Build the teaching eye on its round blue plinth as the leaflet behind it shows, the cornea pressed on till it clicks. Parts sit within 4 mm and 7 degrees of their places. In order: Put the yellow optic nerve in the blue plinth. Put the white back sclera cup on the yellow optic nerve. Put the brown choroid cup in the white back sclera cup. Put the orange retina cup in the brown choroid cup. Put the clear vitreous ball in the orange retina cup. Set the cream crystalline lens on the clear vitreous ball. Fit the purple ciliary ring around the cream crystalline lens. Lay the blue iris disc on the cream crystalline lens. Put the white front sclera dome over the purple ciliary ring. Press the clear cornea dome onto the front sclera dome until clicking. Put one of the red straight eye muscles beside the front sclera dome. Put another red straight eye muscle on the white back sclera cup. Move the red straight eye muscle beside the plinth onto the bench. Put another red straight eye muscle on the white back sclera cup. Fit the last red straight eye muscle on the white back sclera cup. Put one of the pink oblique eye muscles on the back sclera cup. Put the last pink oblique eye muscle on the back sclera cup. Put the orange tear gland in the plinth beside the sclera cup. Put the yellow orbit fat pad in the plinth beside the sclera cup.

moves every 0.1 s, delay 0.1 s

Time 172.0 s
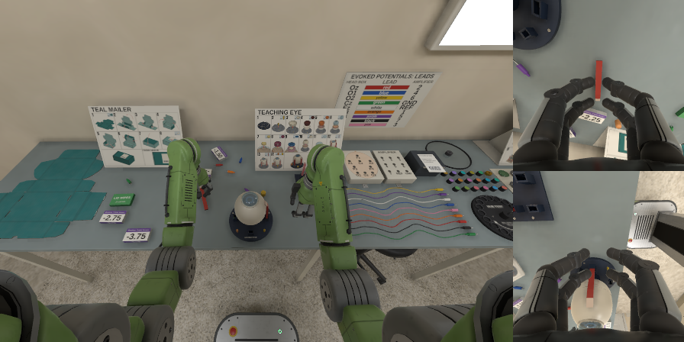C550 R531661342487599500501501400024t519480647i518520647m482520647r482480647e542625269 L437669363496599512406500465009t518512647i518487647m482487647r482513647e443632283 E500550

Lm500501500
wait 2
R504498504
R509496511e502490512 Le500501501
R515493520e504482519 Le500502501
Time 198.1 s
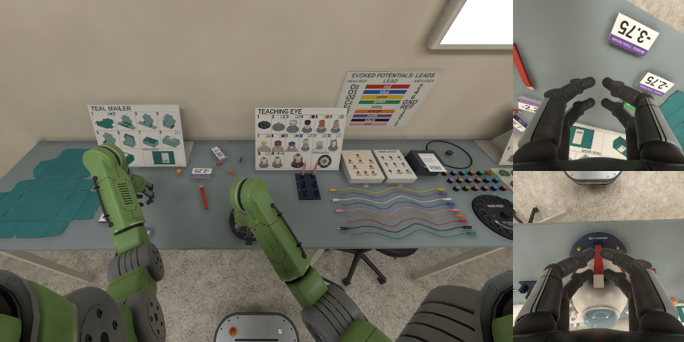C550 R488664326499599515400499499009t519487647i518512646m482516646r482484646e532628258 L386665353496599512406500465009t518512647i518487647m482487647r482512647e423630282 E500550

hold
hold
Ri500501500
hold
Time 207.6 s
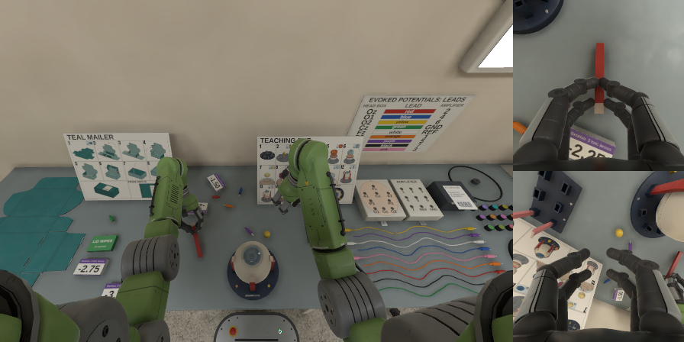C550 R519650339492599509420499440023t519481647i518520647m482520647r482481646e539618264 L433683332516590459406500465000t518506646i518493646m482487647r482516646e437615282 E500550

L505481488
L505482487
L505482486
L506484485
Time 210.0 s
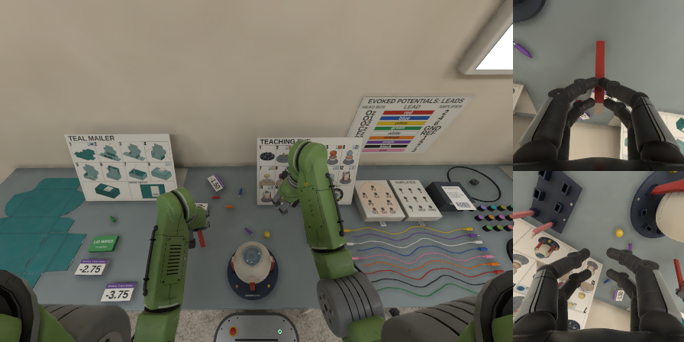C550 R519651340492599509420499440023t519481647i518520647m482520647r482481646e539618264 L441668330492592537402500480000t518506646i518493646m482487647r482516646e444629232 E500550

L501504502527507504500
L500503502522506503500
L500503501516505502500
L499504500510503501500
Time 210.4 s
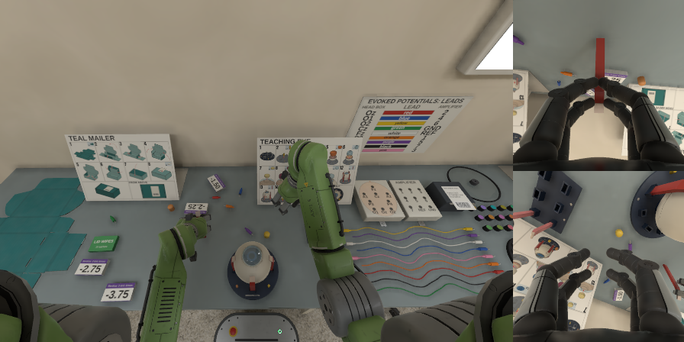C550 R519651340492599509420499440023t519481647i518520647m482520647r482481646e539619265 L442669332493576565401501489000t518506646i518493646m482487647r482516646e443632215 E500550

L499505500
L500506500
L500506500
L500504500
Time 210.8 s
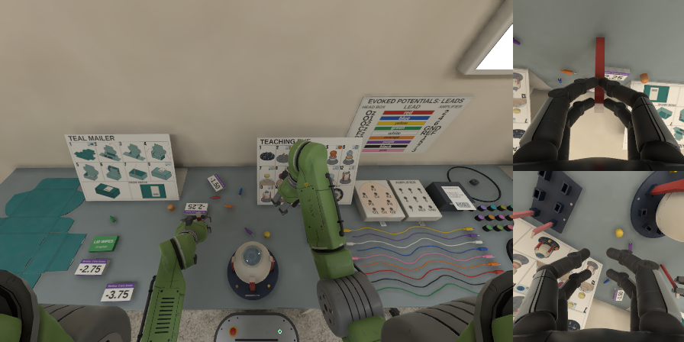C550 R519651340492599509420499440023t519481647i518520647m482520647r482481646e539619265 L442672332494573568401501490000t518506646i518493646m482487647r482516646e443632213 E500550

hold
Re500499500 L500500498495500500500e500511509
L500499498489500499500
L500497500485500499500
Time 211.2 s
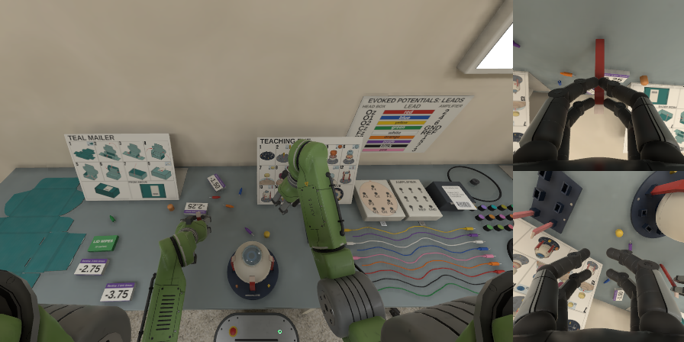C550 R519650340492599509420499440023t519481647i518520647m482520647r482481646e539617265 L441671332494576564401500490000t518506646i518493646m482487647r482516646e443633214 E500550

L500495501483500499500
L500496501482500498500
L500495500482500498500
L500495500482499498500
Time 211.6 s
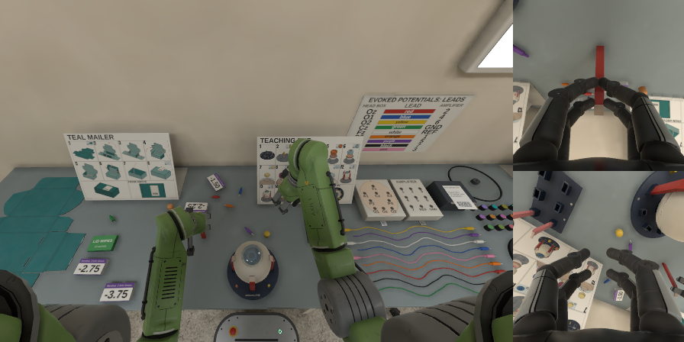C550 R519649340492599509420499440023t519481647i518520647m482520647r482481646e539617264 L441670332496590544400500490000t518506646i518493646m482488646r482515646e444633228 E500550

L500495500482499498500
L500495501483500499500
L500496501484500499500
L500497500489500499500
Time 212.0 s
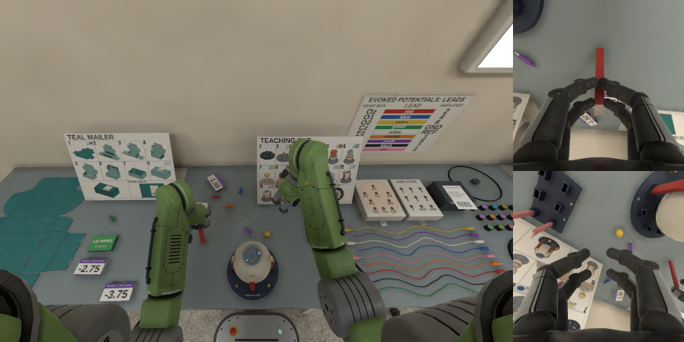C550 R519649340492599509420499440023t519481647i518520647m482520647r482481646e539617264 L441668331498599516401500489000t518506646i518493646m482488646r482515646e444628247 E500550

L500498500495500499500
hold
hold
hold
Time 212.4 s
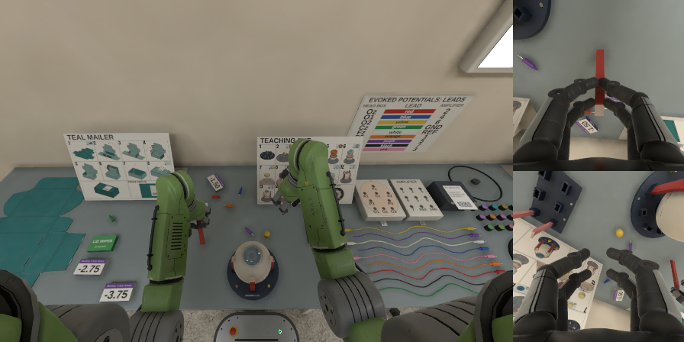C550 R519649340492599509420499440023t519481647i518520647m482520647r482481646e539617264 L441668331499599512401500489000t518506646i518493646m482488646r482515646e444627250 E500550

hold
hold
hold
hold
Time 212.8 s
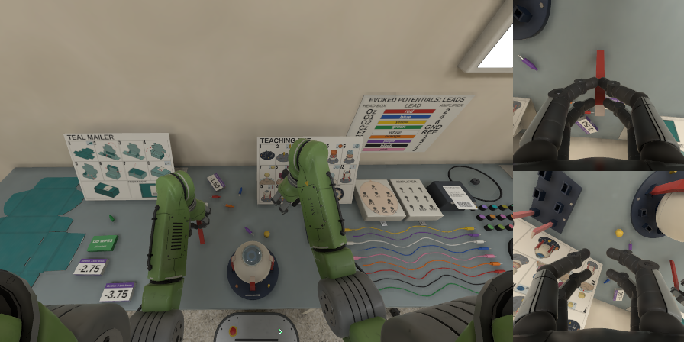C550 R519649340492599509420499440023t519481647i518520647m482520647r482481646e539617264 L441668331499599512401500489000t518506646i518493646m482488646r482515646e444627250 E500550

L500500499
hold
hold
hold
hold
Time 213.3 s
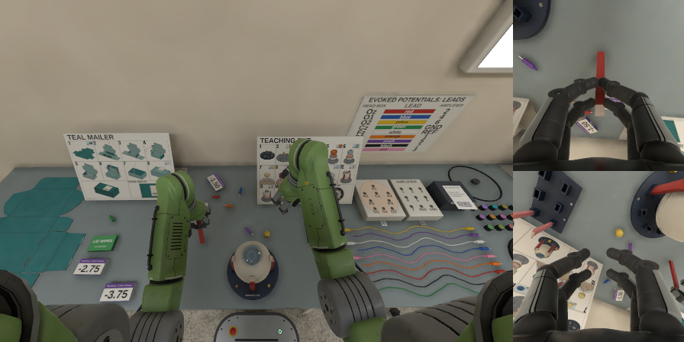C550 R519649340492599509420499440023t519481647i518520647m482520647r482481646e539617264 L441668331499599512401500489000t518506646i518493646m482489646r482515646e444627250 E500550

hold
hold
L501499499506500501500
L502499499511500502500
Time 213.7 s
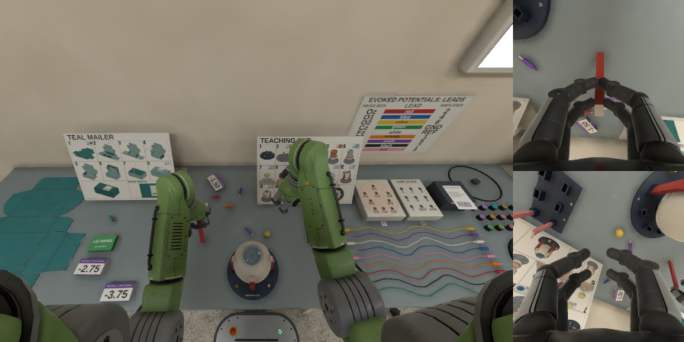C550 R519649340492599509420499440023t519481647i518520647m482520647r482481646e539617264 L441668331499599512401500489000t518506646i518493646m482488646r482515646e444627250 E500550

L502498498515500502500
L502498498517500502500e500507466
L503498498518500501500
L503499499518500501500
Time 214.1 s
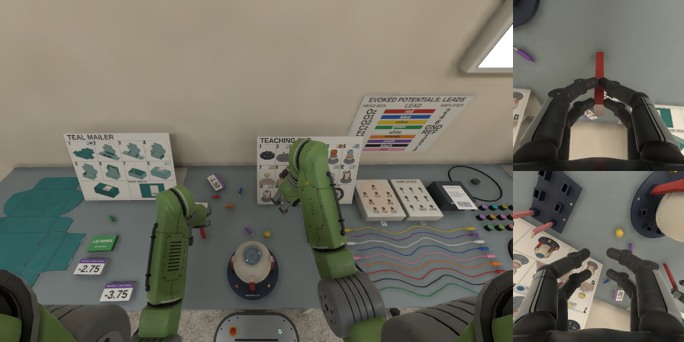C550 R519649340492599509420499440023t519481647i518520647m482520647r482481646e539617264 L442668332496594535401500489000t518506646i518493646m482488647r482515646e444631234 E500550

L503502500518500502500
L503505501518500502500
L503507500518500502500
L503509500518500502500
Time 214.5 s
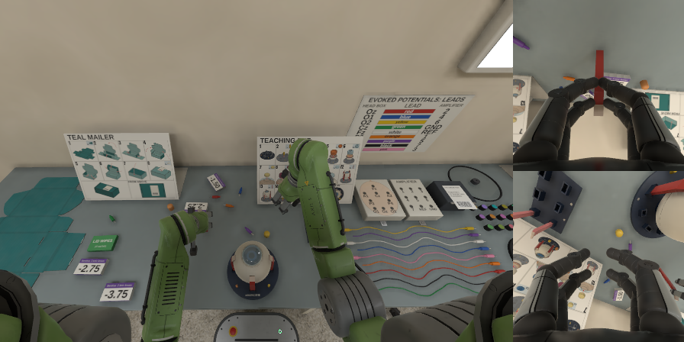C550 R519649340492599509420499440023t519481647i518520647m482520647r482481646e539617264 L443669333494581558401500489000t518506646i518493646m482488647r482515646e443634220 E500550

L502509500517500502500
L502509499514501501500
L501505499508501501500
L500503499501500500500
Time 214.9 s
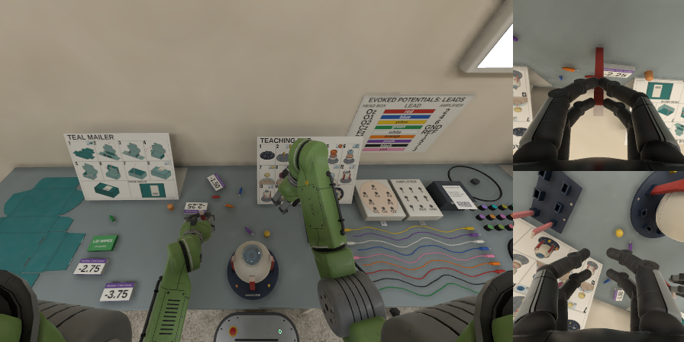C550 R519649340492599509420499440023t519481647i518520647m482520647r482481646e539617265 L444671334492567574401500490000t518506646i518493646m482488646r482515646e441634212 E500550

L500500500494500499500
L500499500488500499500
L500497500485500499500
L500497499483500498500
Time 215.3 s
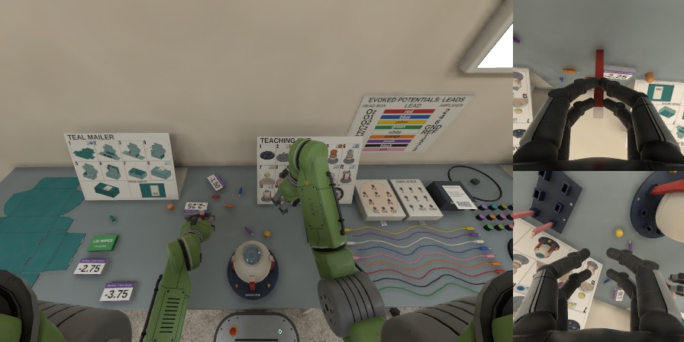C550 R519649340492599509420499440023t519481647i518520647m482520647r482481646e539617265 L444671334493574567401500490000t518506646i518493646m482488646r482515646e442635218 E500550

L500497500483500498500
L500497500483500499500
L500497500483500499500
L500497500485500498500
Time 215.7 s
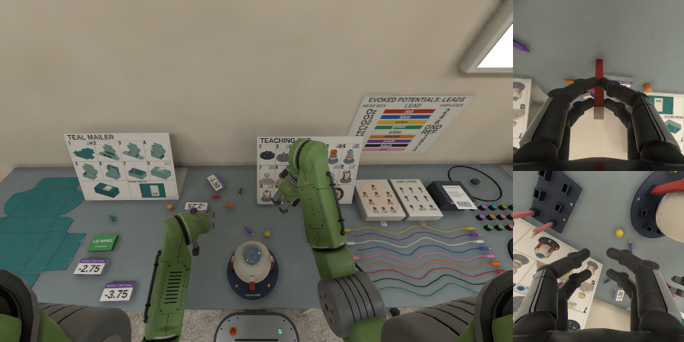C550 R519649340492599509420499440023t519481647i518520647m482520647r482481646e539617265 L444671334495588547401500490000t518506646i518493646m482488647r482515646e444634231 E500550

L500498500491500499500
hold
L500500499499500500500
hold
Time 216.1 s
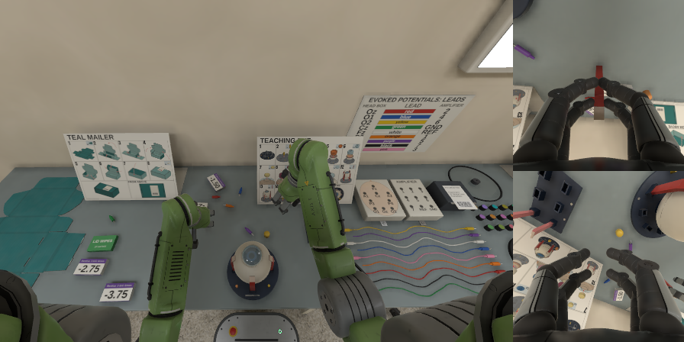C550 R519649340492599509420499440023t519481647i518520647m482520647r482481646e539617264 L444670333496593537401500490000t518506646i518493646m482488647r482516646e444633236 E500550

hold
hold
R507500504 L501491500
R514501509500498500500 L502483500500501500500
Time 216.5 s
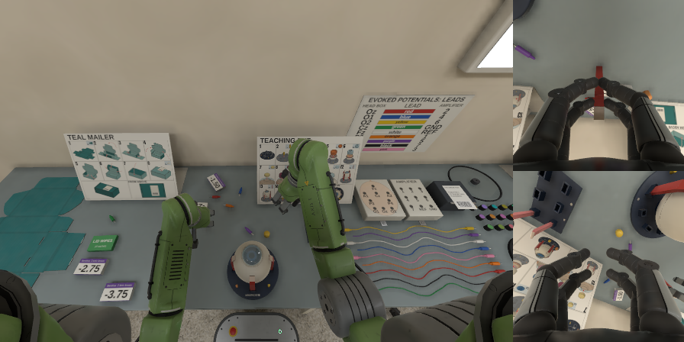C550 R519649340492599509420499440023t519481647i518520647m482520647r482481646e539617265 L444670334496593537401500490000t518506646i518493646m482487647r482516646e444633237 E500550

R523501514500490500500 L507481502500509500500
R532501517500482500500 L511483503500519500500
R540499518501474500500 L514486503500530500500
R546497516501469500500 L517489503499537500500
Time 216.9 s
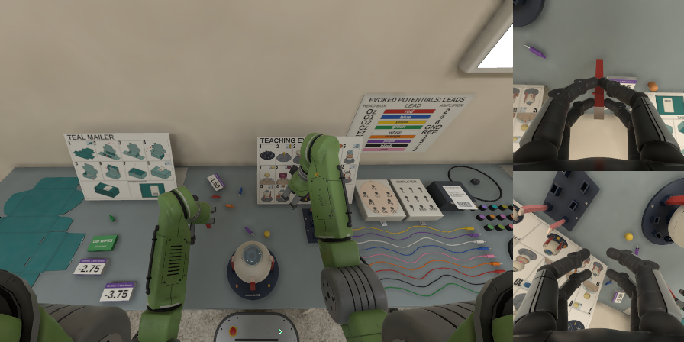C550 R531650347490599507433499425023t519481647i518520647m482520647r482481646e542613271 L448662335504593537400500510000t518506646i518493646m482487647r482516646e444631240 E500550

R549495513501467500500 L519490504500540500500
R549494510501468499500 L520491503500541500500
R545493507501473499500 L521492502500542500500
R540493506501480499500 L522493502500542500500
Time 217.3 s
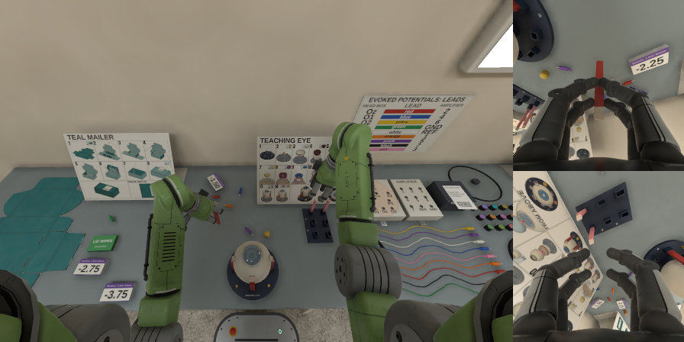C550 R552648352488599502475499403023t519481647i518520647m482520647r482481646e549605278 L457659336523593527424500565000t518506646i518493646m482487647r482516646e444627248 E500550

R530495504501489499500 L523494500500541501500
R520497502e505498504 L524494499500541501500e502481524
R510498500e504501504 L524495498500542500500e501488514
R503498499500500500500 L523496497500541500500
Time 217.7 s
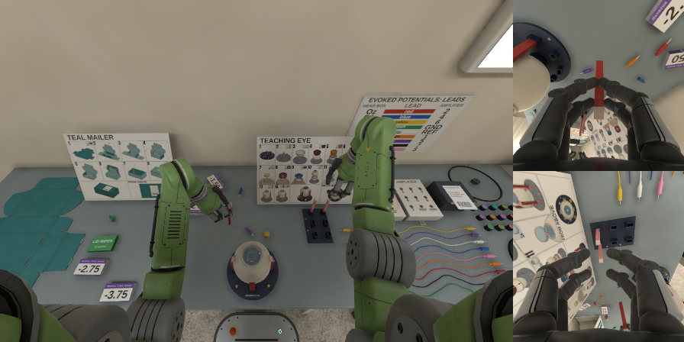C550 R563648354488599501489500401023t519481647i518520647m482520647r482481646e552603280 L466657336533594511469500595000t518506646i518493646m482487647r482516646e444622256 E500550

L523497496500541500500
L523496495500542500500
Re500501501 L521498493500542500500e510483522
L520498492501542500500
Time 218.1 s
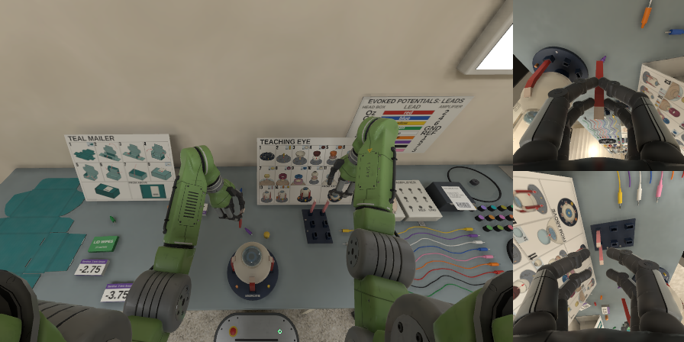C550 R564648354488599501489500401023t519481647i518520647m482520647r482481646e553604281 L478657334532594486538501592000t518506646i518493646m482487647r482516646e448614268 E500550

L518499491501541500500
L516499490501539500500
L513500490501536500500e512488511
L510500491501534500500
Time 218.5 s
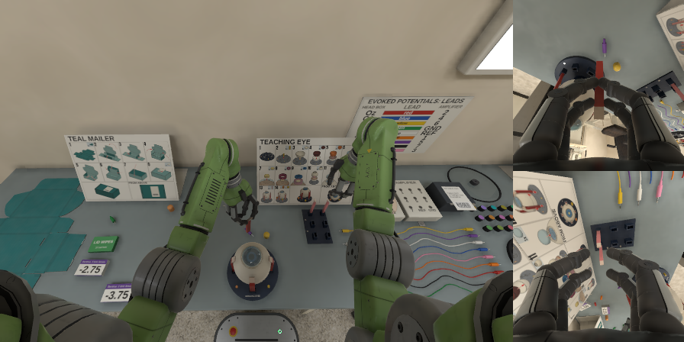C550 R564648354488599501489500401023t519481647i518520647m482520647r482481646e553605281 L485657330518594472584500554000t518506646i518493646m482487647r482516646e453606274 E500550

L508500491501530500500
L506501490500526500500e509495502
L505503488500522500500
L505503486501517499500
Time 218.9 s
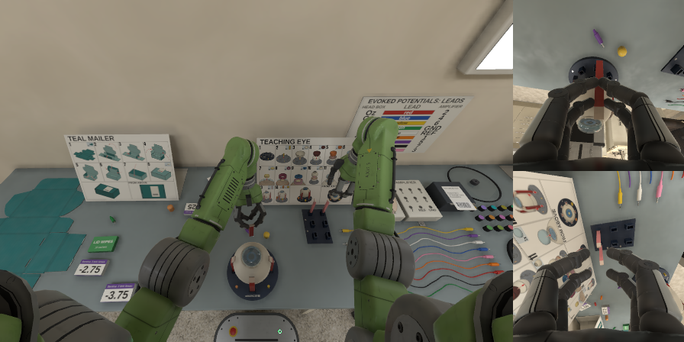C550 R564647354488599501489500401023t519481647i518520647m482520647r482481646e553604281 L488657326504594467599500514000t518506646i518493646m482487647r482516646e457602274 E500550

L503503486500509499500e501504492
L501504487500503500500e499508492
L500503491e499506495
Le500502499
